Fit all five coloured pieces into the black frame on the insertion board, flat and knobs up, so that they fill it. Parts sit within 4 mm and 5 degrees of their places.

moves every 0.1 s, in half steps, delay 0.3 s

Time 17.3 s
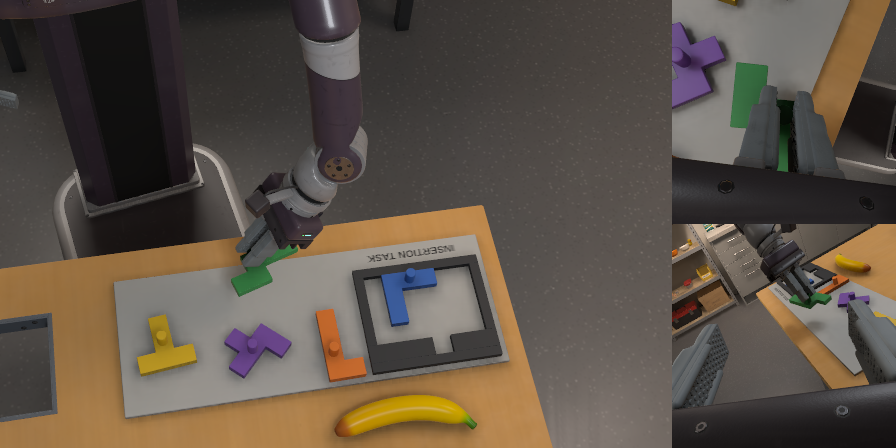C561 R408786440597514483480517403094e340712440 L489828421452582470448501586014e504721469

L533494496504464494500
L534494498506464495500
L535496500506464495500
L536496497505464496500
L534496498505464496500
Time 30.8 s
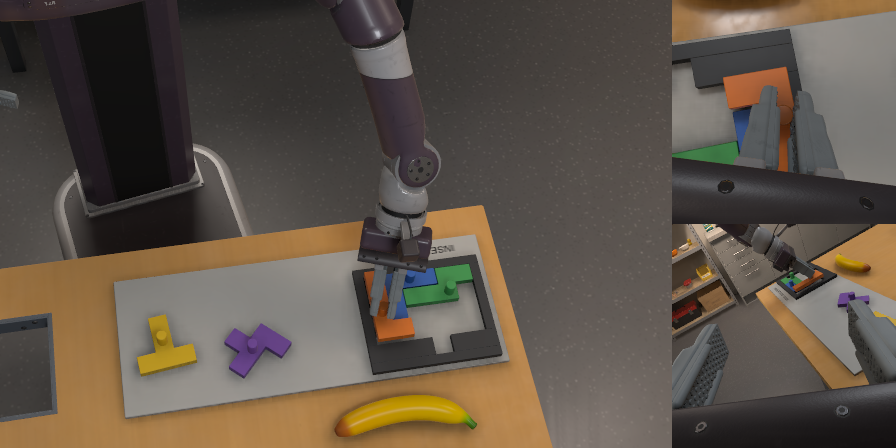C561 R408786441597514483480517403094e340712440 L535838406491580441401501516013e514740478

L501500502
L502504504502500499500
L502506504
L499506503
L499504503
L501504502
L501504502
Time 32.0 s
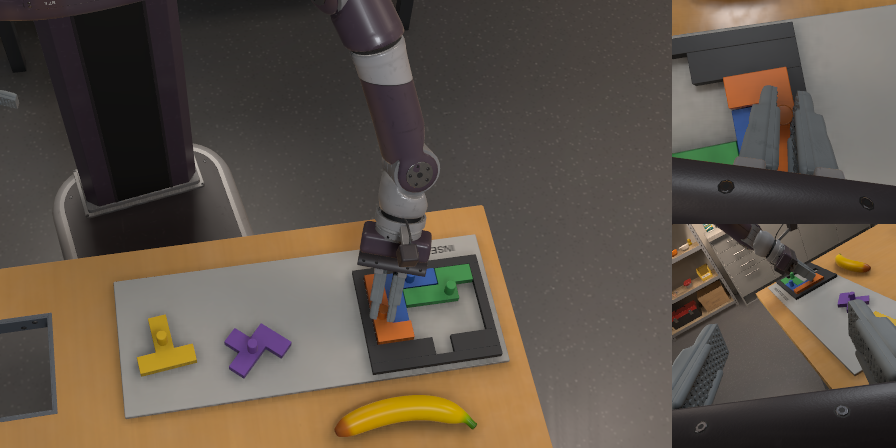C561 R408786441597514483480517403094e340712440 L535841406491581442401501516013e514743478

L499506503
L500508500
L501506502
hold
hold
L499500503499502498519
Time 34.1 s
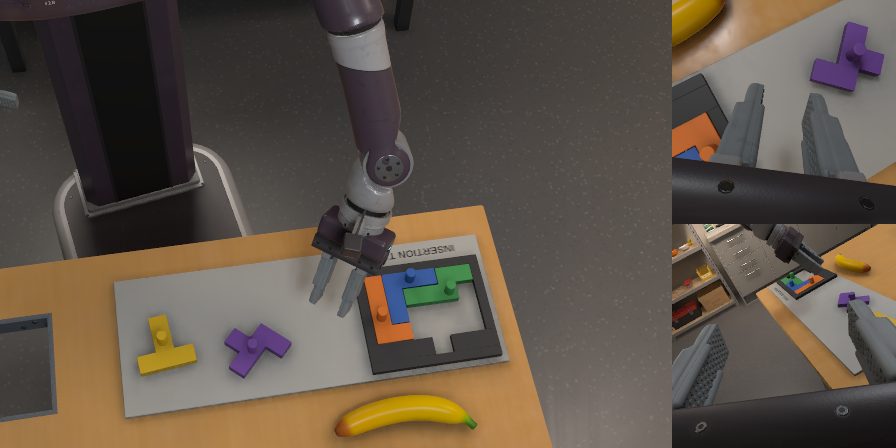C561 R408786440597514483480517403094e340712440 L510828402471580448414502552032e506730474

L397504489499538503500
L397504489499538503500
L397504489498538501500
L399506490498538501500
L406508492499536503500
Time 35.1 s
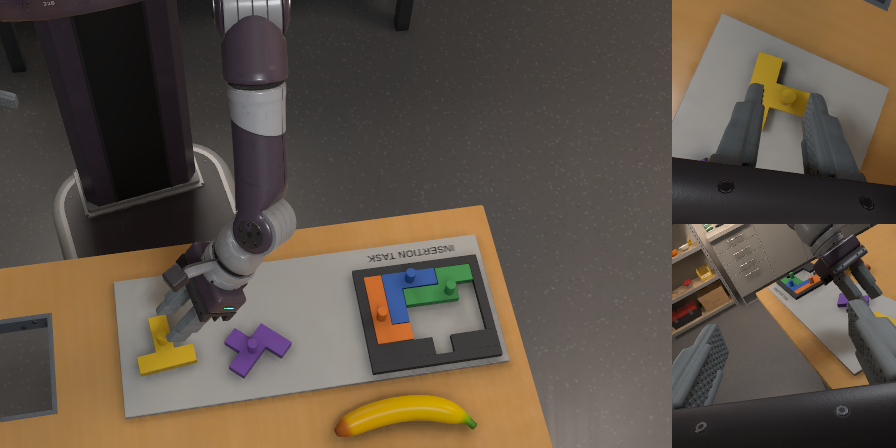C561 R408786440597514483480517403094e340712440 L458832395446581478462500593032e486739460

hold
L501498502
hold
L501502502
L503510501
L503518501
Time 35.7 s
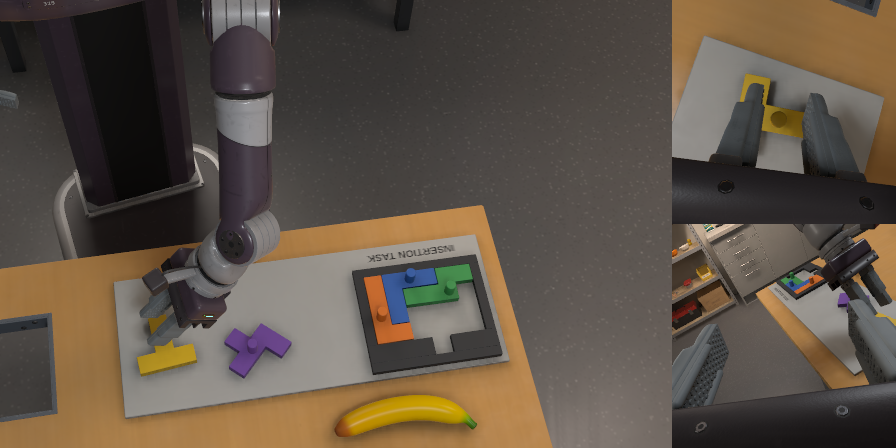C561 R408786441597514483480517403094e340712440 L455833395444580479467501594032e484741459

L502526504
L502526504
L501522502
L501516502
L502510504
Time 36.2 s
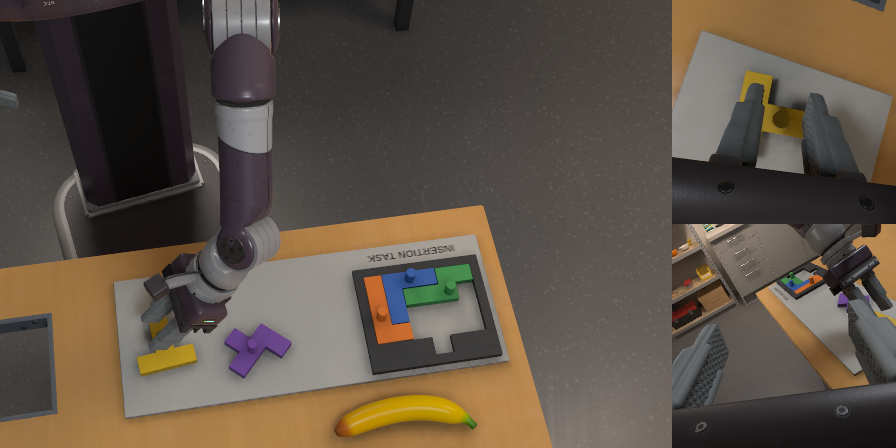C561 R408786440597514483480517403094e340712440 L455839395444580480467501594032e484746458

L502504504
hold
hold
L501498502500500500468
hold
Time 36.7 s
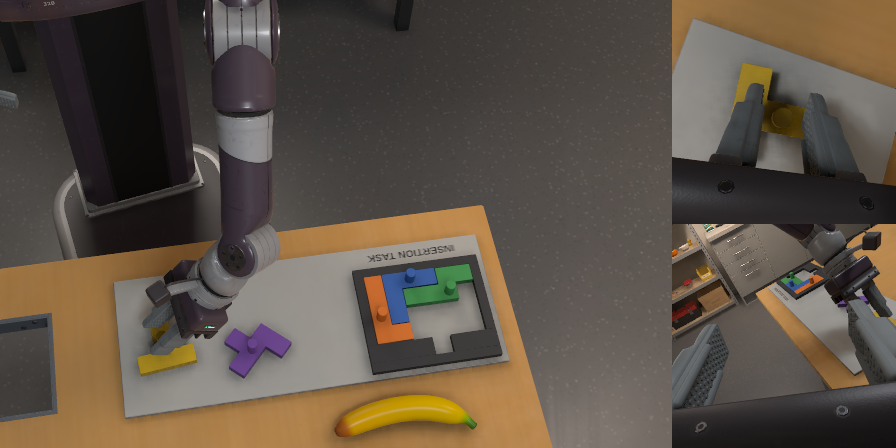C561 R408786441597514483480517403094e340712440 L455842395444580479467501594032e484749458

hold
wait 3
L502484504
L503466503500498500500
L512442503500490500500
L527430506500482500500
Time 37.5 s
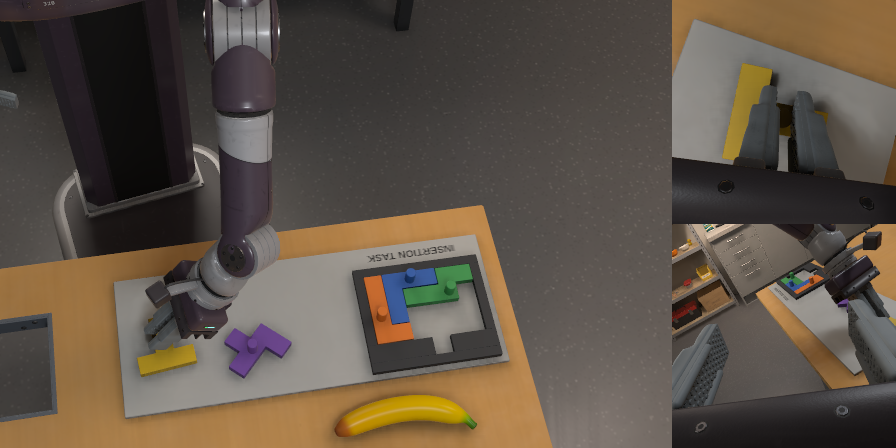C561 R408786440597514483480517403094e340712440 L455841395444580479467501594014e484748458

L552444509502474499500
L578468513503468501500
L592484514501466502500
L596494514500466500500
L596498514500464500500
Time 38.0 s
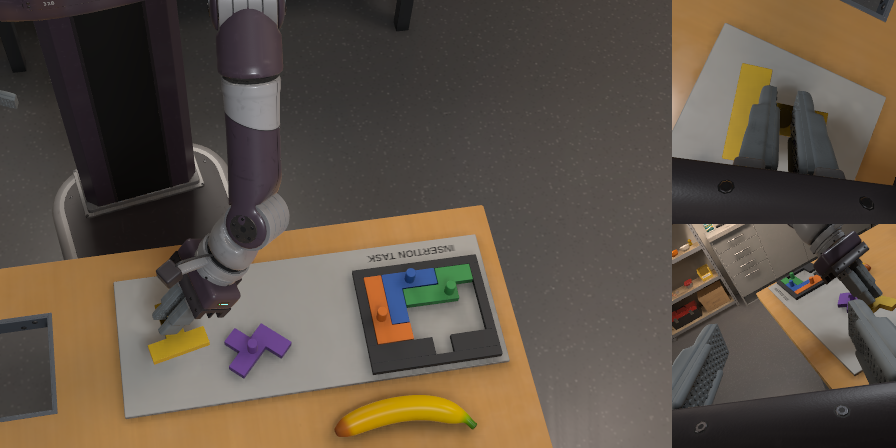C561 R407786441598514483480517403094e340712440 L463828396449580470451501587014e489732463

L596500514500462500500
L597500516500464500500
L595498516502464499500
L596500514502464499500
L596498514499464498500
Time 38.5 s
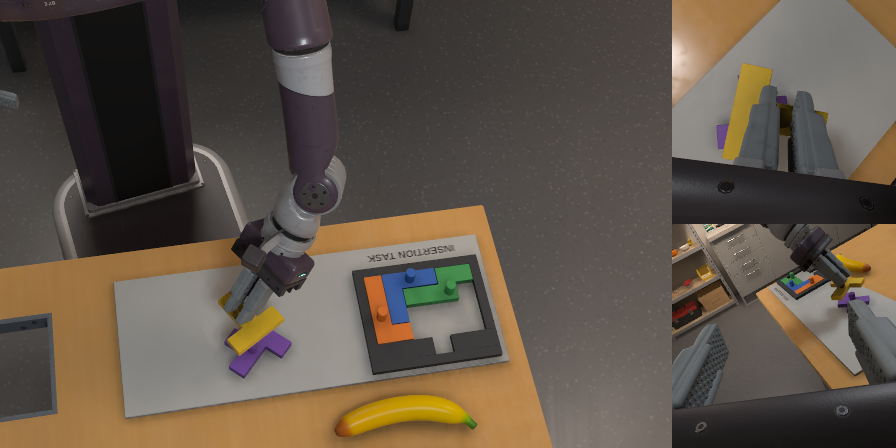C561 R408786440597514483480517403094e340712440 L489827399460580455425500567014e500729469

L597500516499462498500
L597500516500462500500
L597498516500464500500
L597498516499464498500
L597498516499464498500
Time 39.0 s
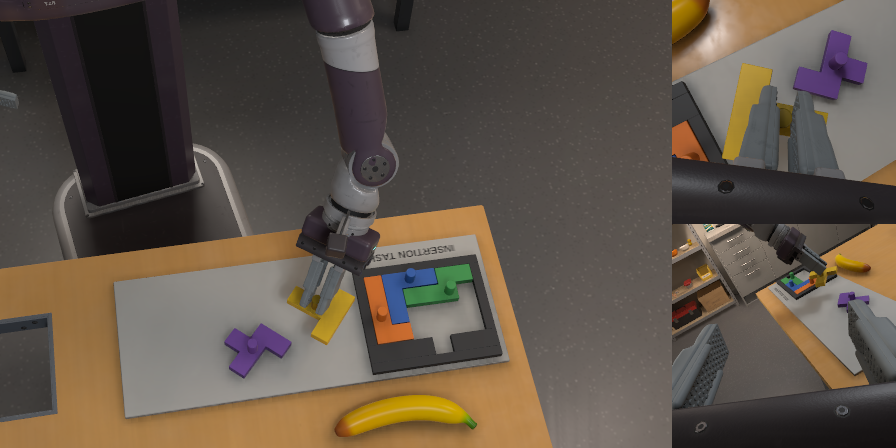C561 R408786441597514483480517403094e340712440 L515827403477580444407500538014e509728475

L597498516499464498500
L598500517502462499500
L597502516502462499500
L590508514499466498500
L578518513499470498500
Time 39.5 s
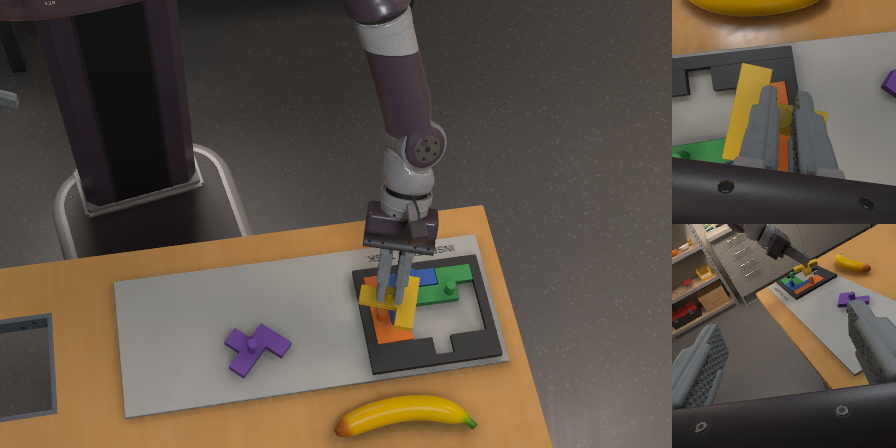C561 R408786441597514483480517403094e340712440 L542827407497580440400500505014e517729478

L555530510499478498500
L534538507499486498500
L517532503
L503522503
L499510503
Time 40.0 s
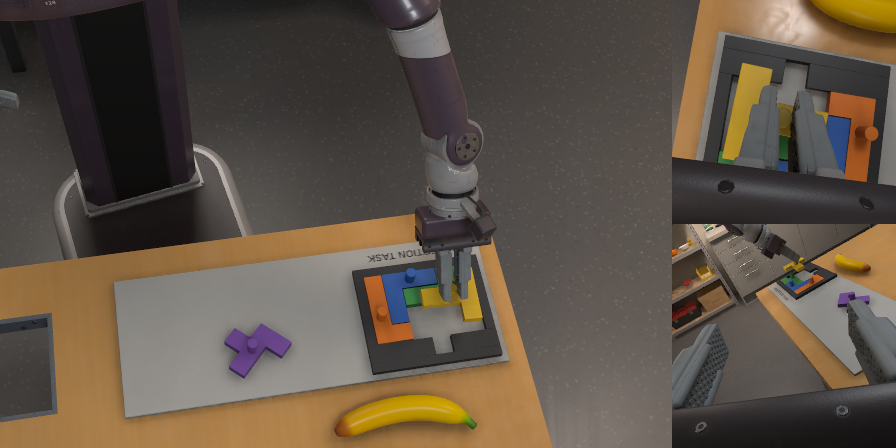C561 R408786441597514483480517403094e340712440 L561833410512580441402500479014e523736479

hold
hold
L500502500
L500506500502500499500
L498508501
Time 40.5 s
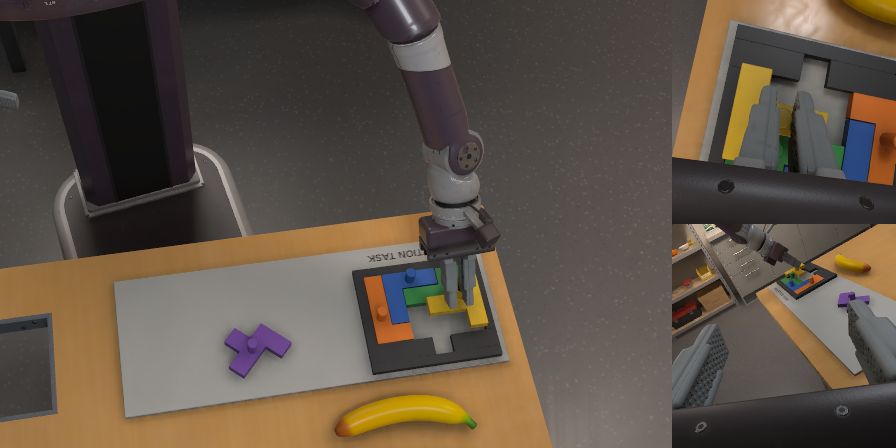C561 R408786441597514483480517403094e340712440 L563837410514580441402501478014e523740479

L498506501
L501504502
L501504502
L499506503
L499506503
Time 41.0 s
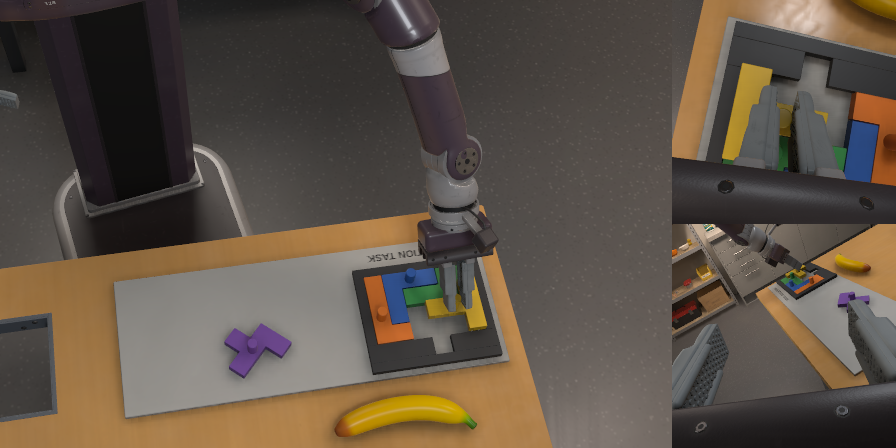C561 R408786441597514483480517403094e340712440 L563839410514580442402501478014e523741478

hold
hold
hold
hold
L501502502
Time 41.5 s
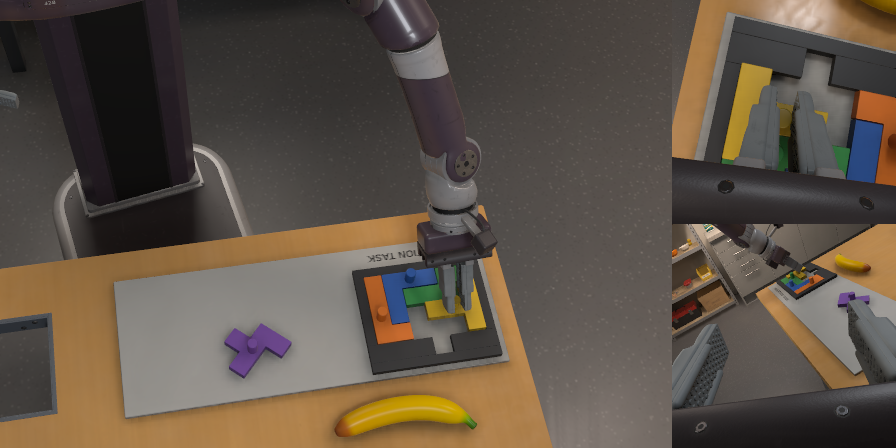C561 R408786440597514483480517403094e340712440 L562841410514580442402501478014e524743478

L501506502
L501508502
L501506502
hold
hold
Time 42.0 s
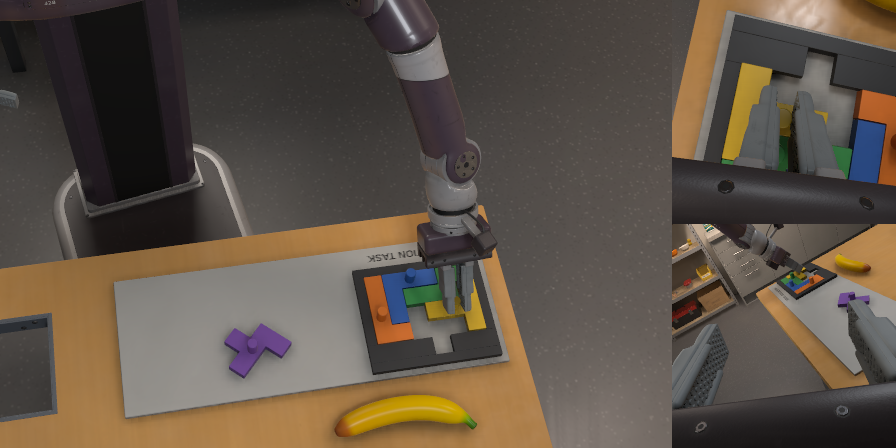C561 R408786441597514483480517403094e340712440 L563842410514580442402501478014e524744478

L501502502500500500518
hold
hold
L499498503
L499490503
L499476503
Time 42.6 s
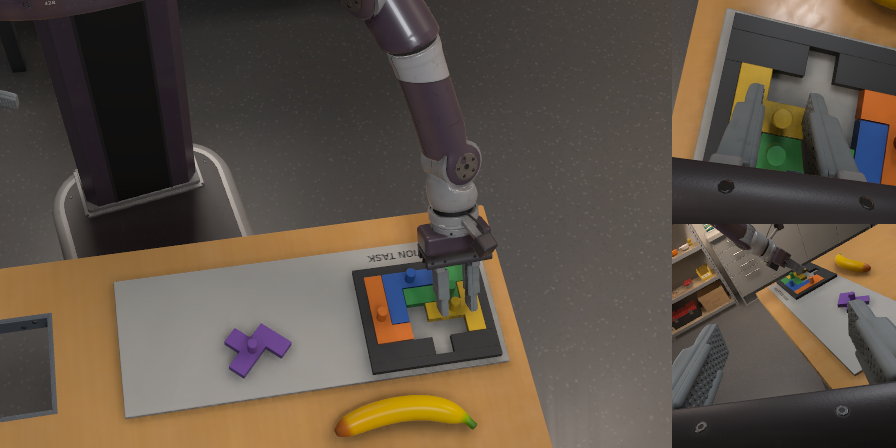C561 R408786440597514483480517403094e340712440 L563842410514580442402501478032e524744478

L498458501500506500500
L496438500500514500500
L479436498500522500500
L452452491498530501500
L433472486499534503500
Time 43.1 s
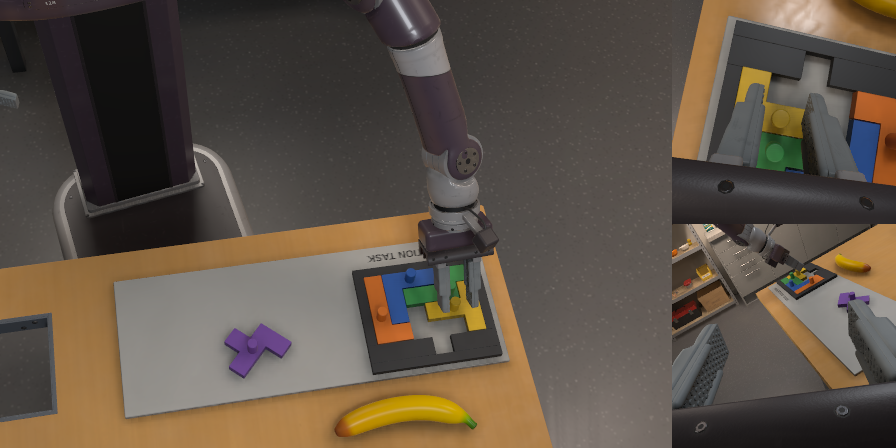C561 R408786441597514483480517403094e340712440 L563836410512580442402501481032e524736478

L425488483501536502500
L422498482501538502500
L420504483501538502500
L421504485500536500500
L422504487498536501500
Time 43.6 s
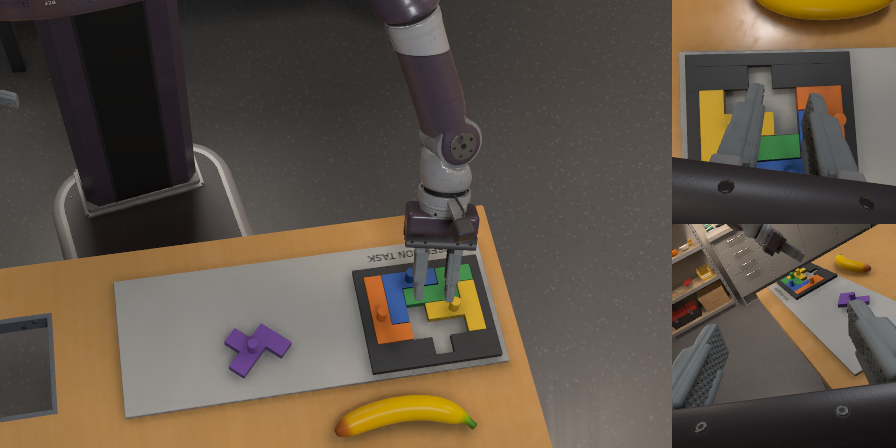C561 R408786441597514483480517403094e340712440 L548827406496580440400501509032e521729476

L421504485499536503500
L423504484501536502500
L424504486500536500500
L424504486498536501500
L424504486499536503500
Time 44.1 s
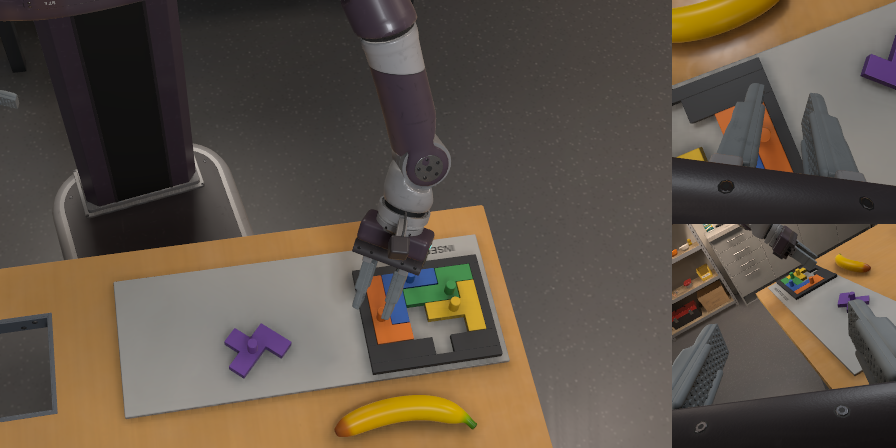C561 R408786441597514483480517403094e340712440 L524829401474580447411501545032e515731471

L425504485501536502500
L426506487500536500500
L426506487498534501500
L432508489499532503500
L443508490501528502500
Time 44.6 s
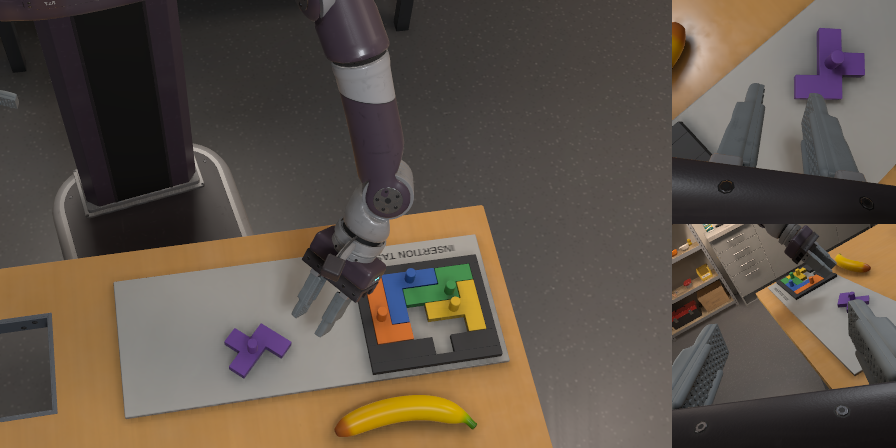C561 R408786441597514483480517403094e340712440 L503831396458581459431501573032e508734464

L457510493500520500500
L472508495498514501500
Re501500497 L482504499498508501500e490524502
L494500501
hold
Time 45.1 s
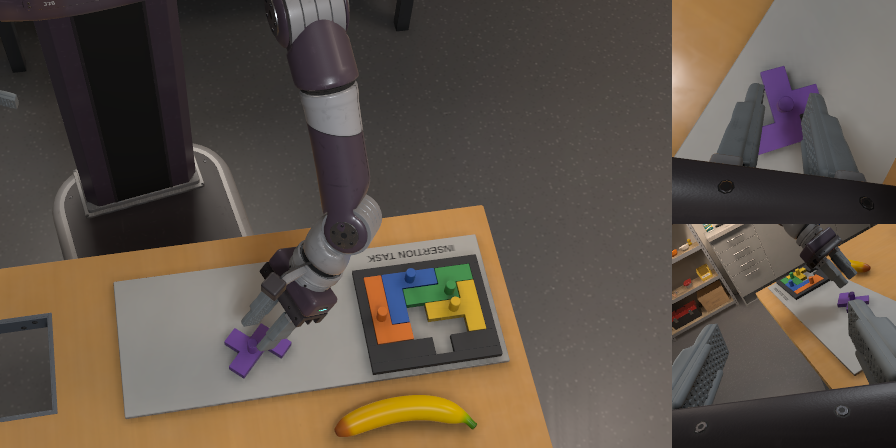C561 R408786440597514483480517403094e340712440 L489833393449581469449501586032e503740459

hold
hold
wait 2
L503498503
hold
hold
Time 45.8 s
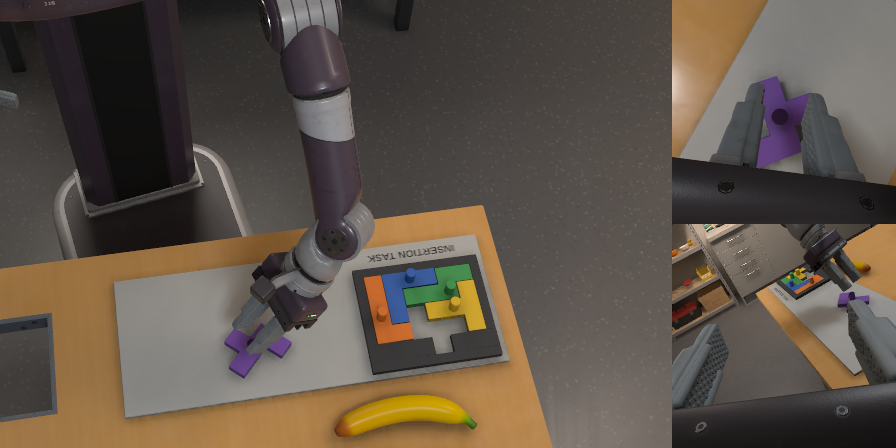C561 R408786440597514483480517403094e340712440 L488834393449580470450501587032e502742460

hold
L499506503
L500516504
L502524504
L502528504
L501524502
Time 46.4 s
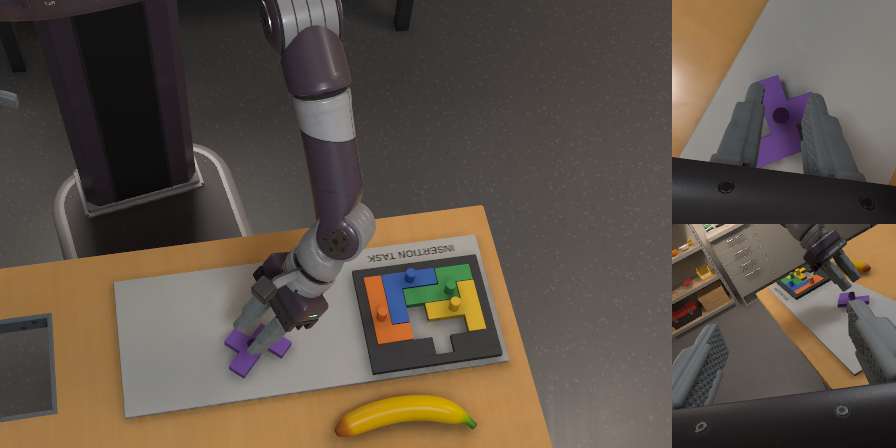C561 R408786441597514483480517403094e340712440 L488835393449580470451501587032e502743460

L501520502
L502512504
L502506504
hold
L501500502
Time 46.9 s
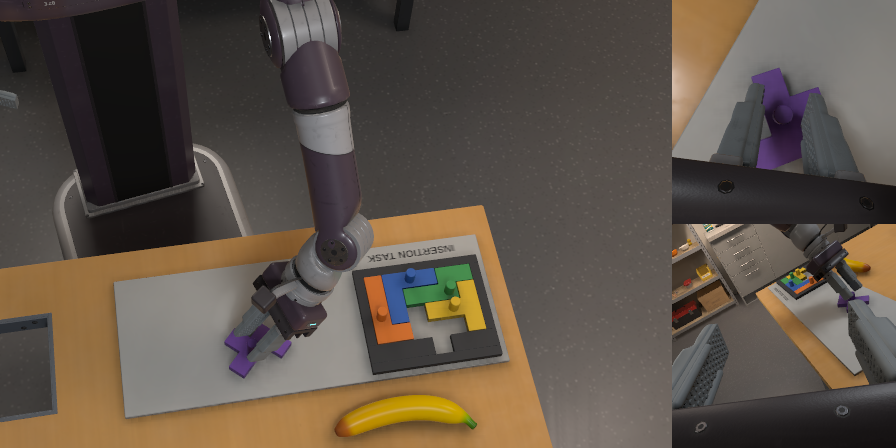C561 R408786440597514483480517403094e340712440 L488842393448580470451501587032e502750460

L501500502500500500468
hold
hold
L500498504
hold
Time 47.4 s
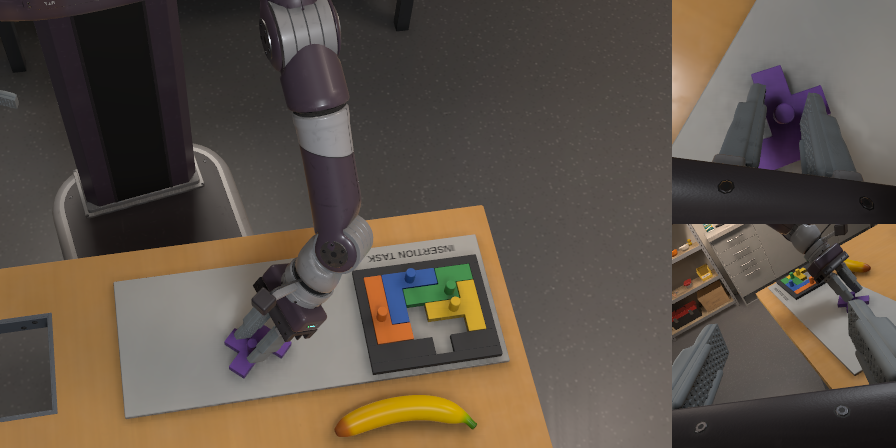C561 R408786441597514483480517403094e340712440 L488842393449580470451501587014e502750460

hold
hold
L501482502
L501464502500498500500
L505448502500490500500
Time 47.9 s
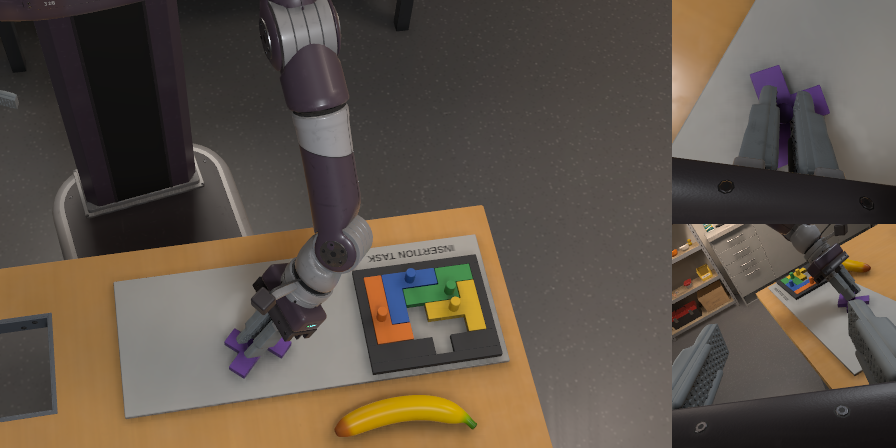C561 R408786441597514483480517403094e340712440 L488842393449580470450501587014e502750460

L511444504500478500500
L521454504502470499500
L530468504502464499500
L537480505502462499500
L540484506504462498500
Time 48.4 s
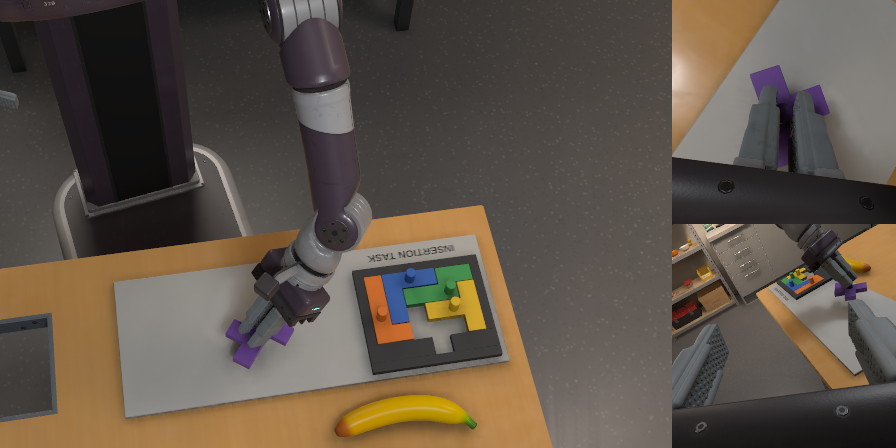C561 R408786441598514483480517403094e340712440 L490831393454581462438501578014e502736462

L540490506504462498500
L543494507502462499500
L543496507502462499500
L543496507501462497500
L543496507501462497500
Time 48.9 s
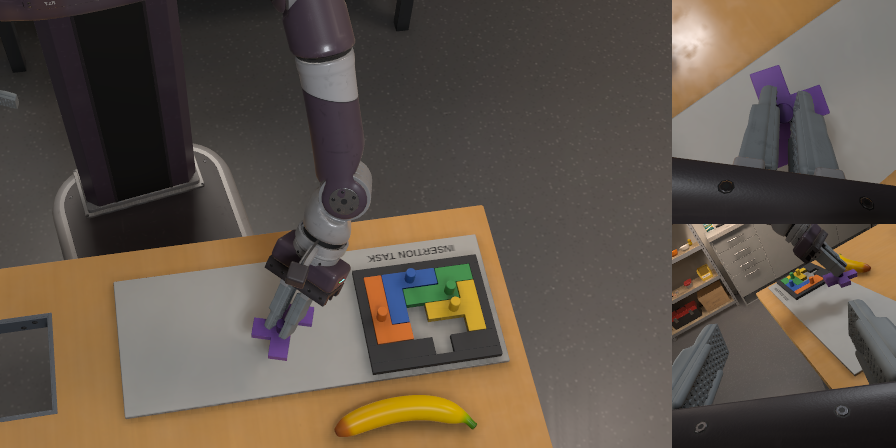C561 R408786440597514483480517403094e340712440 L501828394470582450414500551014e502729466

L544498506502462499500
L543498507502462499500
L543498509502462499500
L543498509500462500500
L543498509500462500500
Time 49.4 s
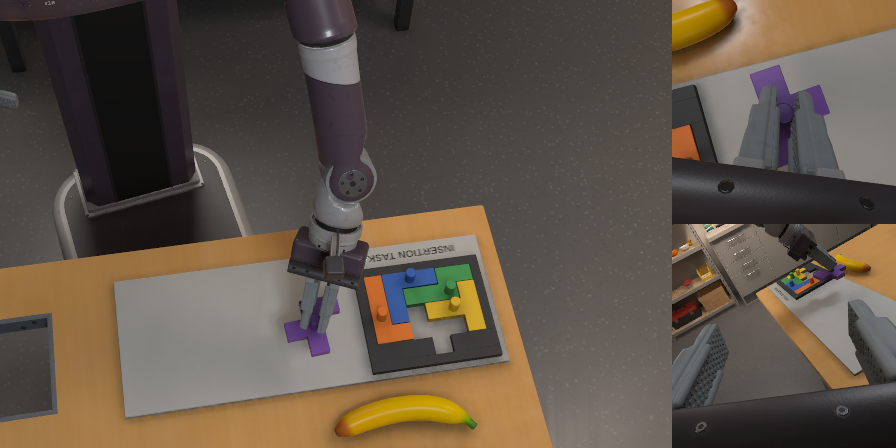C561 R408786441597514483480517403094e340712440 L512827395490583445402500518014e502727469

L543498509501462497500
L543498509501462497500
L543498507500462500500
L543498509500462500500
L544498511499462498500
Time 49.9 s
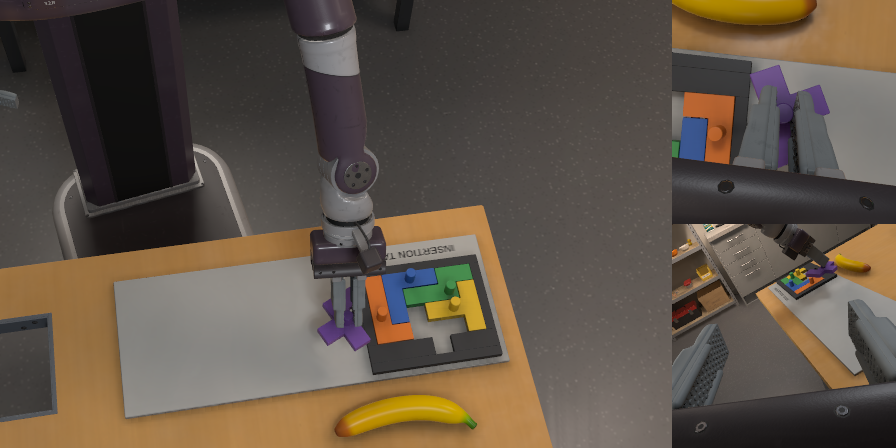C561 R408786441597514483480517403094e340712440 L524827397510583445402500482014e502727471

L544498511499462498500
L543498509499462498500
L542498510499462498500
L542498510499462498500
L542498510499462498500
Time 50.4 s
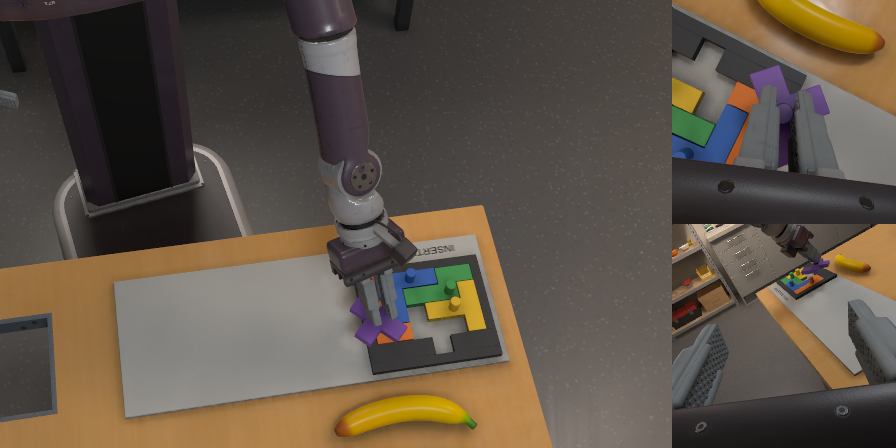C561 R408786441597514483480517403094e340712440 L536827399529583452415499448014e502728471

L542500510499462498500
L542502510498462496500
L542504510498462496500
L542506510498462496500
L537510510498464496500
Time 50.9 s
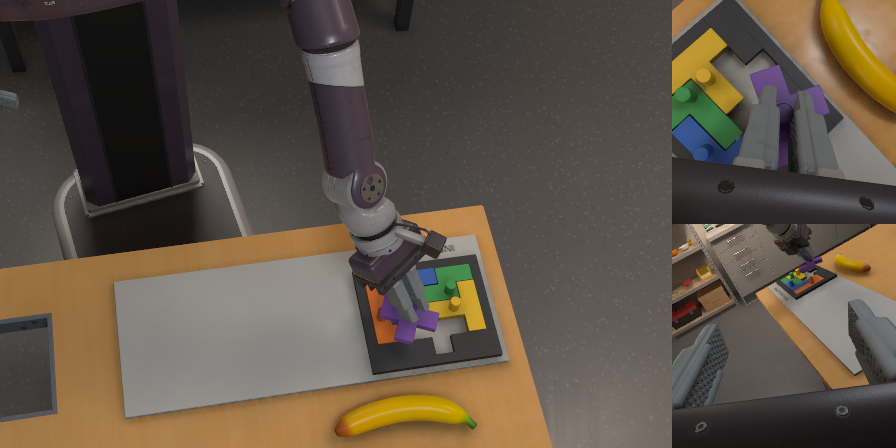C561 R408786441597514483480517403094e340712440 L547828402545582464438499421014e503732468

L533516509498468495500
L527524506498476495500
L520532506498484496500
L511530504
L503522503
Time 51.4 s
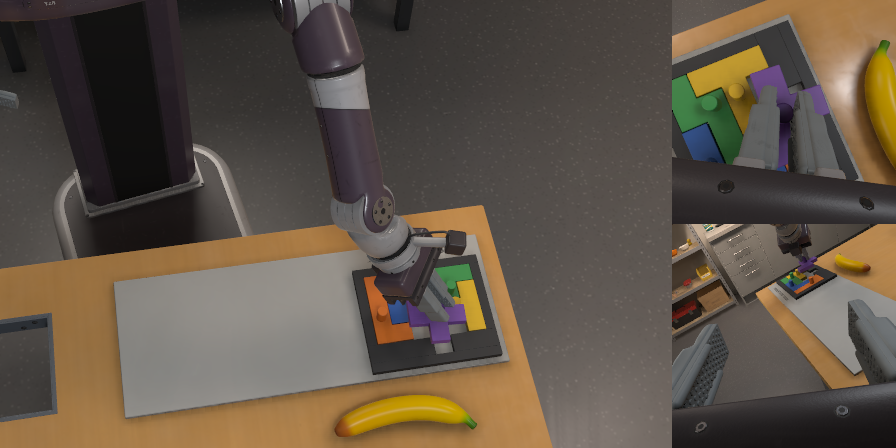C561 R408786441597514483480517403094e340712440 L557833404556580480467500406014e505740464

L499512503
hold
hold
L501498502
hold
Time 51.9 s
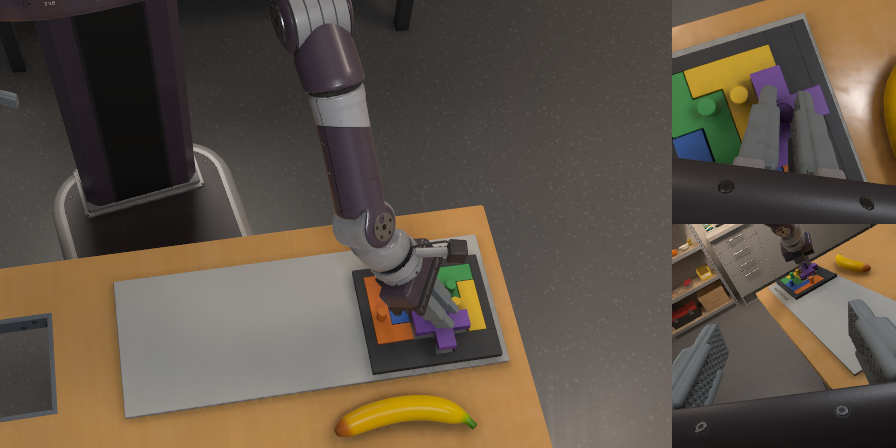C561 R408786441597514483480517403094e340712440 L558838404557580480468499405014e505746464

hold
L501502502501498502500
L500506500503498501500
L501506502503498501500
L501504502
L501504502
L500506504
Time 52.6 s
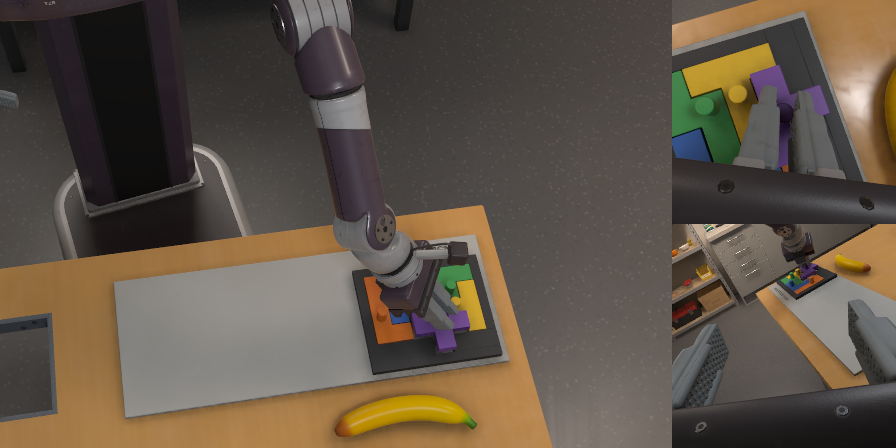C561 R408786441597514483480517403094e340712440 L558839404557580482470501405014e505748463

L501504502
L501504502
hold
hold
hold
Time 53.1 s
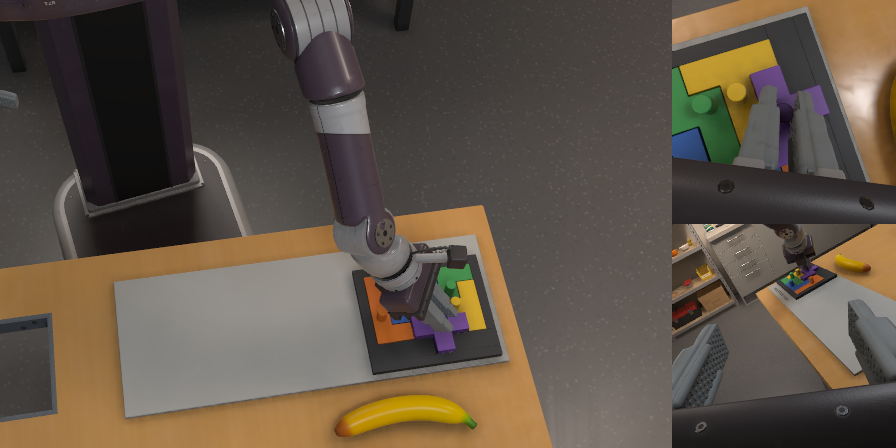C561 R408786441597514483480517403094e340712440 L558840404557580482470500405014e505749463

hold
L501502502
L501506502
L503508501
L503506501
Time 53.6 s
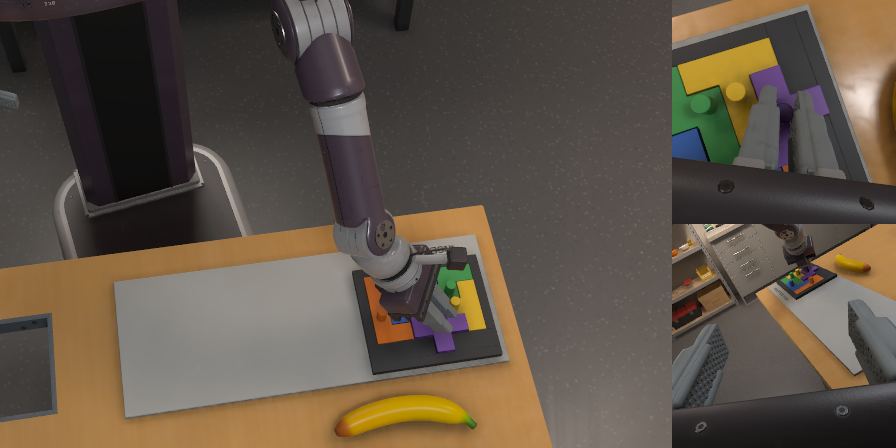C561 R408786441597514483480517403094e340712440 L558841404557581483470501405014e505750463

hold
L501502502
hold
hold
L501502502500500500518
